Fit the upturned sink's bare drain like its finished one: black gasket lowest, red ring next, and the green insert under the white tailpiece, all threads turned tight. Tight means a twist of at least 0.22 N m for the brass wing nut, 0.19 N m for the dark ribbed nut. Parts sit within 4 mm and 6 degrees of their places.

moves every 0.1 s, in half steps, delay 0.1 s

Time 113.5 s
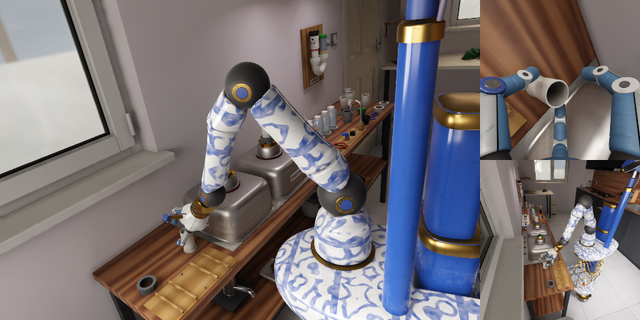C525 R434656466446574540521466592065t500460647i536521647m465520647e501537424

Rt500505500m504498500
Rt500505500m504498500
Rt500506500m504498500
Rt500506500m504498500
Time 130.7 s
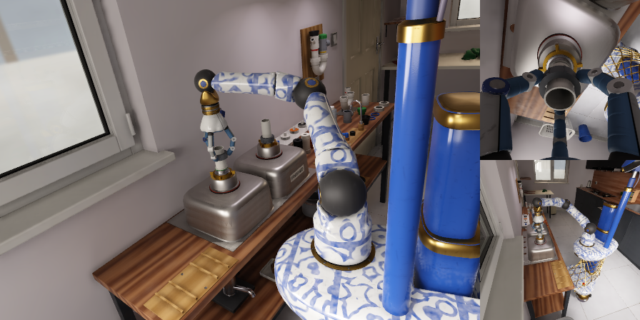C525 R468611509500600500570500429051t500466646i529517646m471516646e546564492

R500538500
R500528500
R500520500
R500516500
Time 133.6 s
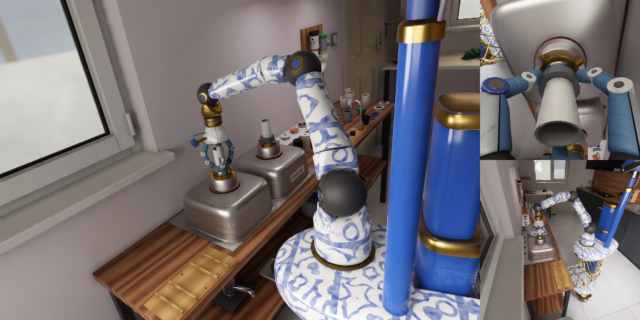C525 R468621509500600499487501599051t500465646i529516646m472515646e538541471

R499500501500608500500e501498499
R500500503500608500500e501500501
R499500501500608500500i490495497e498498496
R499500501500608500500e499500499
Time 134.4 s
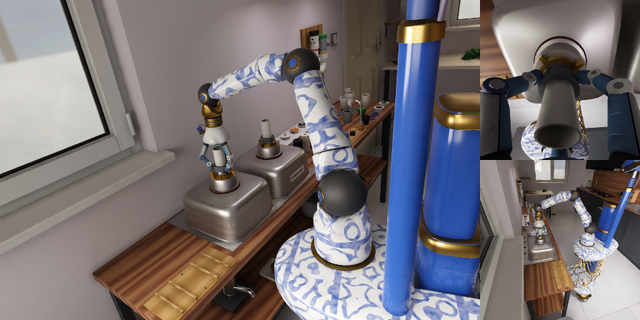C525 R468621509500600500600500506051t500466646i528517646m470516646e535538467

R499500501500566500500
R499498501500526500500
hold
R497500503
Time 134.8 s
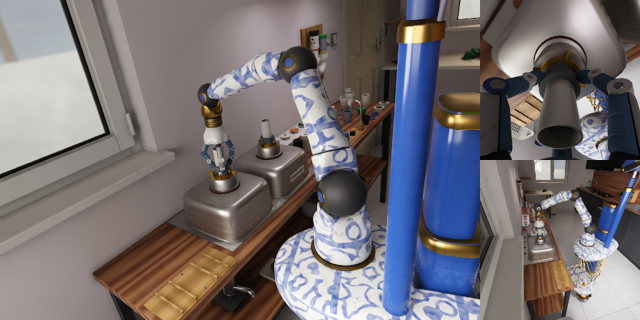C525 R468621509500600500594500467051t500467646i528517646m471517646e534538466

Rt500506499i492495498m509494497
Rt500502499i497498499m503498499
Rt500499500i501500500m499500500
Rt500498500i501500500m499500500
Rt500498500i502500500m499500500
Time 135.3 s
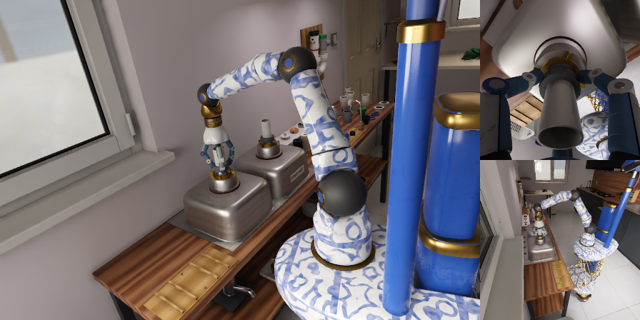C525 R468621509500600500594500467054t500466646i529518646m469518647e534538466

Rt500497500i502501500m499501500
Ri503501500m498501500
Ri502501500
R500498500
R500494500t500499500i501501500
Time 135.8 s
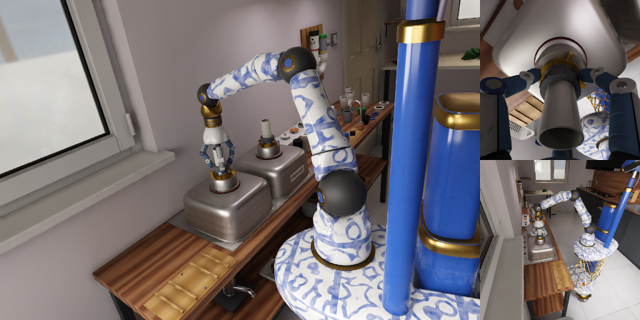C525 R468621509500600500594500467059t500463646i532519646m467519647e534538466

R500492500500494500500i502501500
R500494500500458500500t500498501
R500498500500418500500
R500500500501398501500
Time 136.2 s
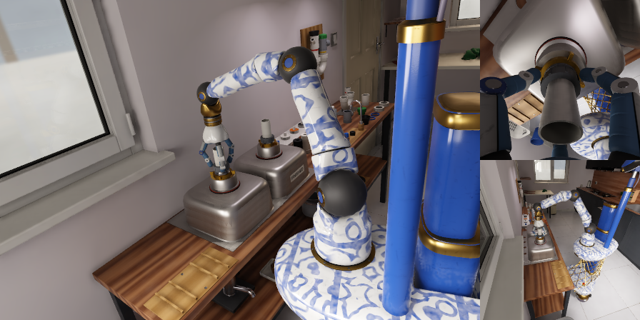C525 R468620509500600500598500479061t500462646i534520646m466519647e534538466

R500500500501394501500
R501500499500394500500e515512519
R500500500500394500500
R500500500500396500500
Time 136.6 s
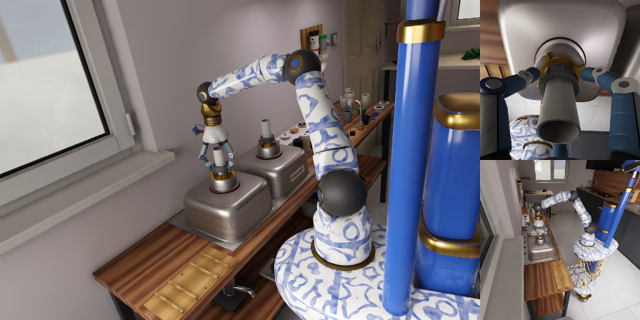C525 R468620509500600500581500559063t500460647i534520646m466519647e539541472

R501500501500396500500
R501500501501394501500
R500500500501394501500
R501500499500394500500
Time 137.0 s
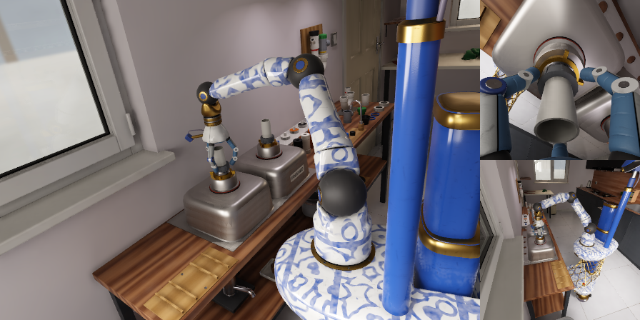C525 R468620509500600500517500599063t500460647i534520646m466519647e542546477

R500500500500396500500
R500500500500394500500
R500502500500394500500
R500502500500396500500
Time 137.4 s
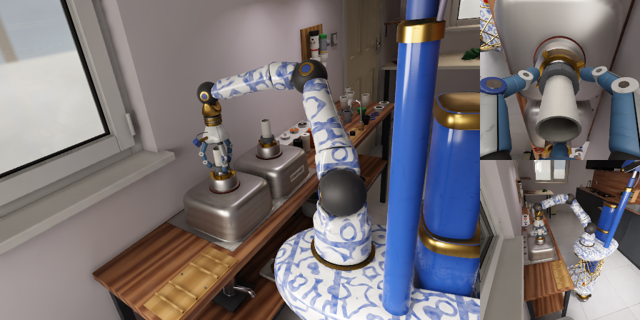C525 R468620509500600500452500588063t500460647i534520646m466519647e544550481

R500500500500396500500
R501500499500394500500
R500500500500394500500
R500500500500394500500
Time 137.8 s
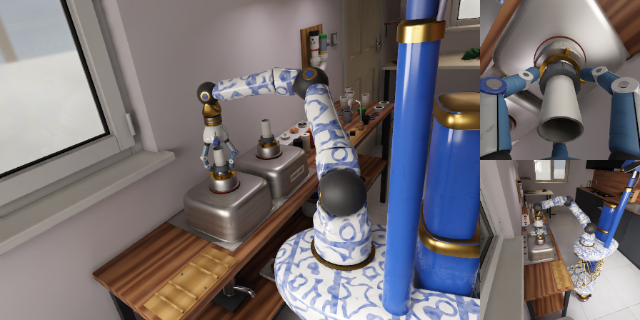C525 R468620509500600500405500530063t500460647i534520646m466519647e546556486

R500500500500394500500
R500500500500394500500
R500500500501394501500
R500500500501394501500
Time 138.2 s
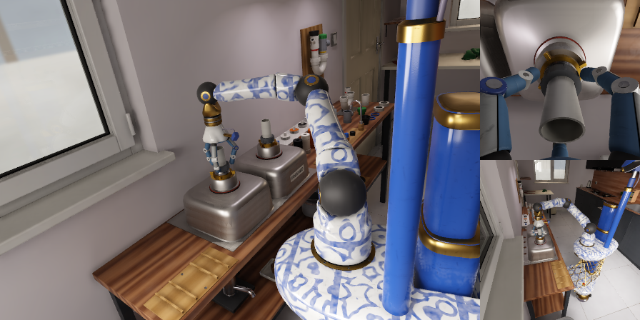C525 R468620509500600500411500455063t500460647i534520646m466519647e547562491

R501500499500402500500
R500500500500438500500
R500500500500476500500
hold
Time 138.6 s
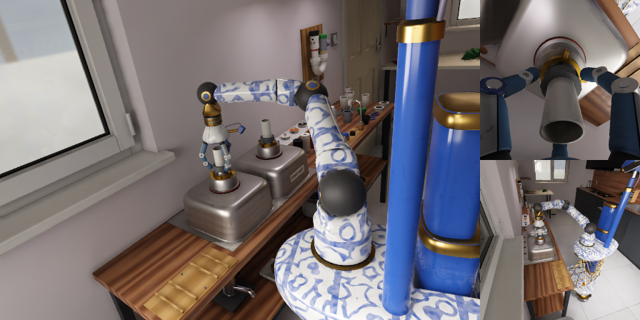C525 R468620509500600500456500410063t500460647i534520646m466519647e547567493

hold
Rt500503500i498499500m503499500
Rt500505500i493496500m504498500
Rt500505500i495497500m504498500
Rt500505500m504498500
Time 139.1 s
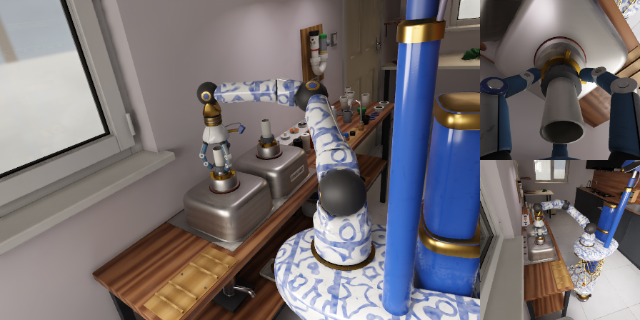C525 R468620509500600500457500410056t500464647i531518646m469518647e547567493

R500500500t500503500i500499500m501500500
Rt500503499i495497499m505497499
Rt500506498i490494497m509495497
hold
R500500500500508500500
R500500500500542500500e500494497
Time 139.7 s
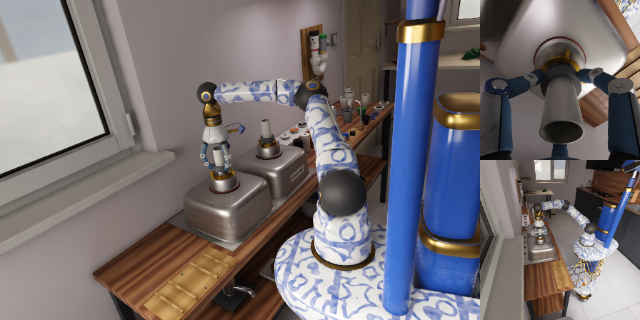C525 R468620509500600500457500410051t500468646i530517646m470517646e547567493

R500500500500582500500i491496498
R500500500500602500500m507495498
R500500500499606499500
R499500501499606499500e496474483
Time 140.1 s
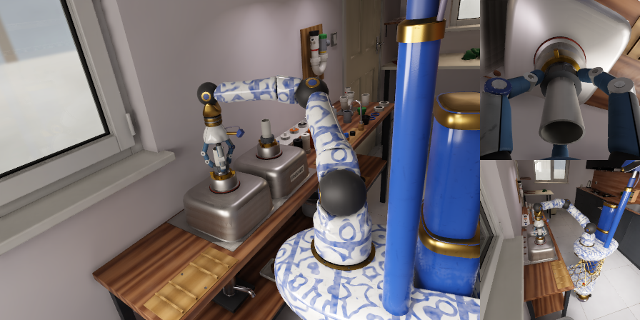C525 R468620509500600500420500440051t500467646i531517646m471517646e547563491

R499500501500606500500
R499500501500606500500
R499500501500606500500
R499500501500606500500
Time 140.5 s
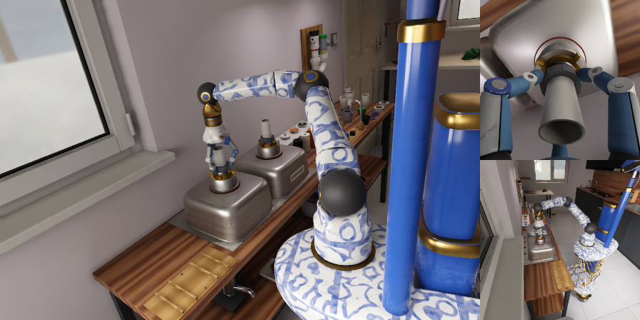C525 R468620509500600500401500513051t500467646i531516646m471516646e547557487

R499500501500606500500
R499500501500606500500i490498497m506497498
R499500501500606500500e489478479
R499498501500606500500
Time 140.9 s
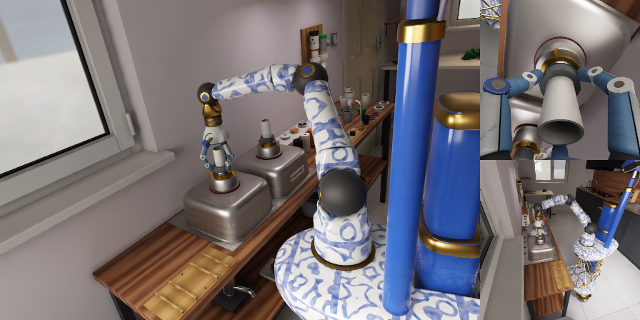C525 R468620509500600500437500578051t500466647i530516646m471516646e545550482

R499498504500606500500
R499500501500606500500i492498498
R499500501500606500500
R499498504500606500500
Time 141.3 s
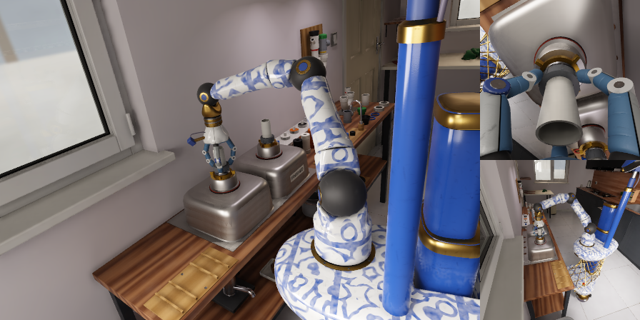C525 R468620509500600500509500600051t500465647i529517646m470515646e542546477

R499498504500606500500
R500498503500606500500t500508498i494497499
R499498501500606500500
R499498501499606499500
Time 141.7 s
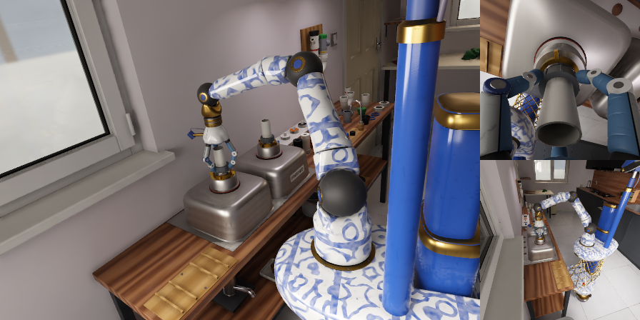C525 R468621509500600500576500565051t500466647i528516646m469516646e539542472

R499498501499606499500
R499500501500606500500m509494498
R500500500500598500500
R500498500500564500500
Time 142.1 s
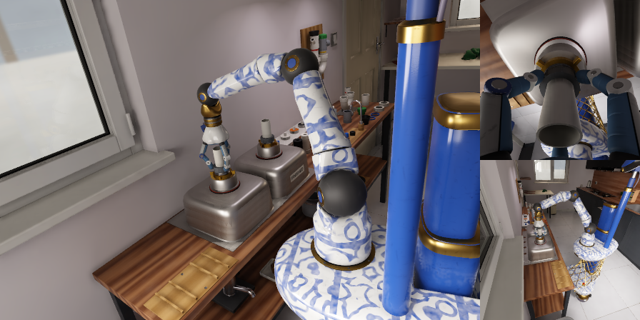C525 R468621509500600500600500494051t500467646i528517646m469518647e536539468

hold
hold
hold
Rt500503499i497498499m504496499
Rt500499500i500499500m501500500
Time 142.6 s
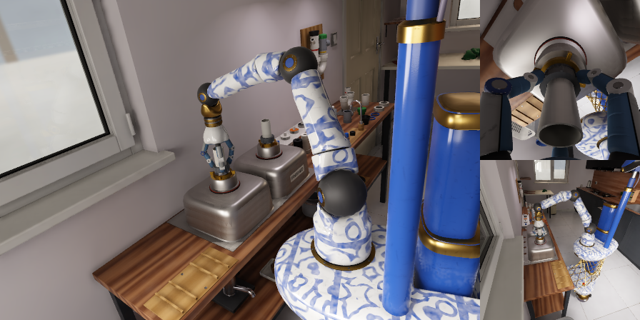C525 R468621509500600500594500467052t500467646i529517646m469518647e535538466

Ri501500500m499500500
Rt500498500i501501500m499501500
Rt500498500i502501500m498501500
R500500500t500497500i502501500m498501500
Rt500496500i503502500m497502500
Ri503501500m499500500
Rt500498500
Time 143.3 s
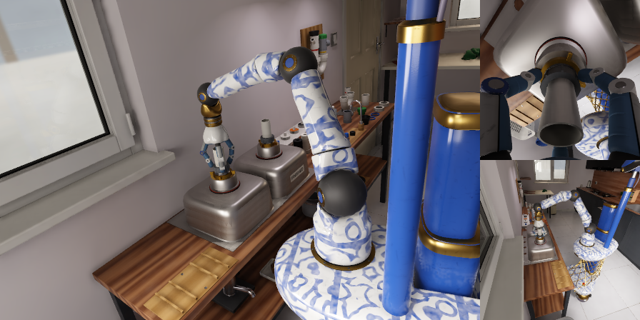C525 R468620509500600500594500467059t500463647i532519647m466520647e535538466

Rt500499500
R500500500500478500500e497500500
R500500500500436500500m500500499
R500500500500406500500
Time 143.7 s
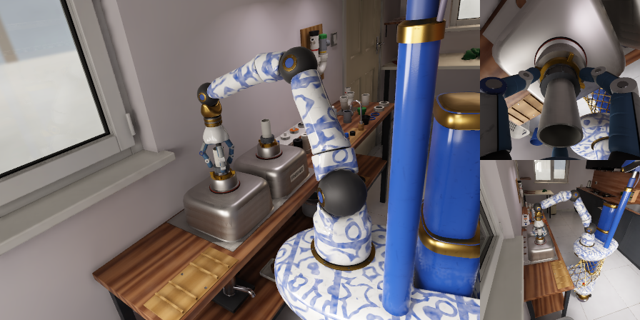C525 R468620509500600500598500478062t500461647i534519647m466520647e534538466

R501500501501396501500
R501500501501396501500
R500500500500394500500
R500500500500394500500e513516522
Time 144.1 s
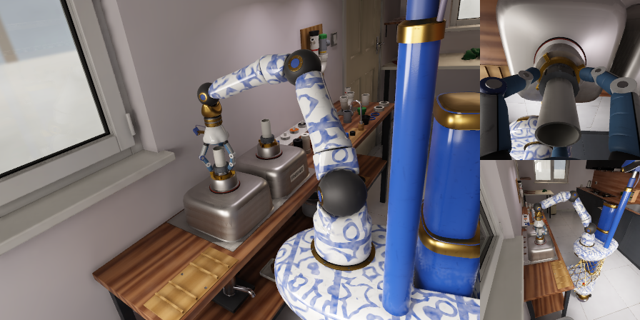C525 R468620509500600500586500550062t500461647i534519647m466520646e538540470

R500500500500394500500
R501500499501396501500
R500500500501396501500
R500500500500394500500
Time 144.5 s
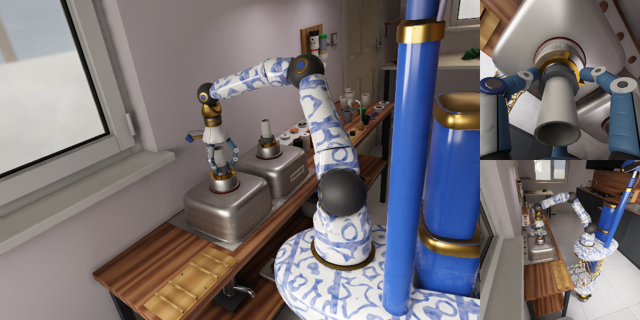C525 R468620509500600500527500596062t500461647i534519647m466520646e541544475

R500500500500394500500
R501500501500394500500
R500500500500394500500
R500500500500396500500
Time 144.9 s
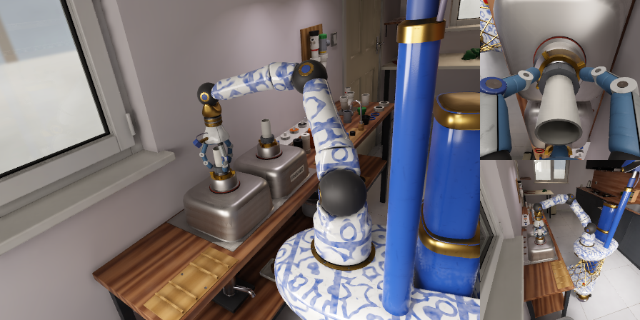C525 R468620509500600500452500588062t500461647i534519647m466520646e544549481

R500502500500396500500
R501500499500394500500
R499500499500394500500
R500500500500394500500
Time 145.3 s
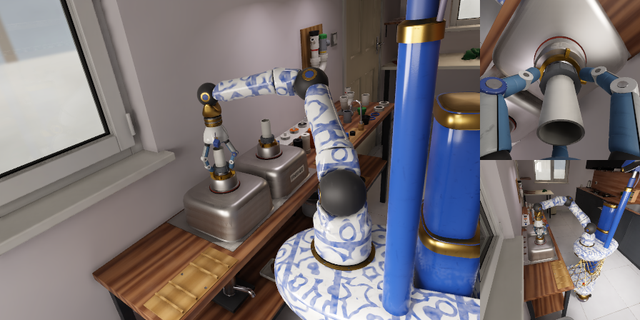C525 R468620509500600500405500531062t500461647i534519647m466520646e546555486

R500500500500394500500
R500500500501396501500
R500500500501396501500
R501500499500394500500
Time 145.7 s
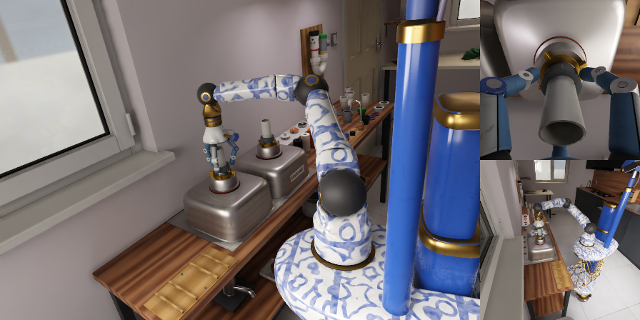C525 R468620509500600500410500456062t500461647i534519647m466520646e547561490

R501500499500394500500
R500500500500418500500
R500500500500458500500
hold
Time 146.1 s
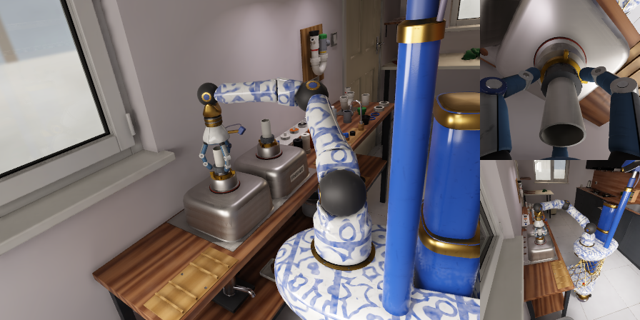C525 R468620509500600500455500411062t500461647i534519647m466520646e548566493

hold
hold
Rt500505500i496498500m504497500
Rm508495500
Rt500505500i496497500m504498500
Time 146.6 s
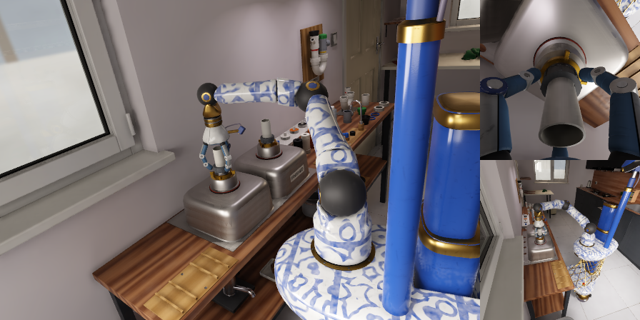C525 R468620509500600500456500410058t500463647i532518647m468519646e547567493

Rt500505500i496497500m499500500
Rt500501500i498499500m502499500
Rt500504499i493497498m507496498
Rt500505498i491495497m511494497
Rm509495497
R500500500500522500500e501502501
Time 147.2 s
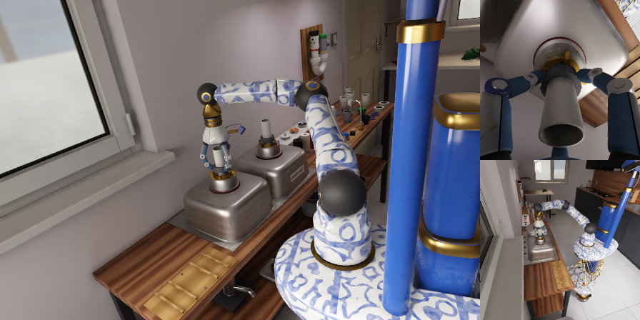C525 R468621509500600500456500410051t500468646i530517647m470517646e547567493

R500500500500564500500
R500500500500594500500
R500500500500606500500
R499498501499606499500
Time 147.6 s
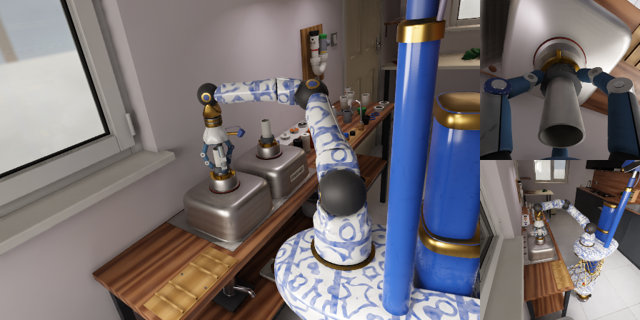C525 R468621509500600500426500433051t500467646i530516647m471517646e548564492

R499498501499606499500e496474483
R499500501500606500500
R500500500500606500500i490498498m506496499
R499498501500606500500
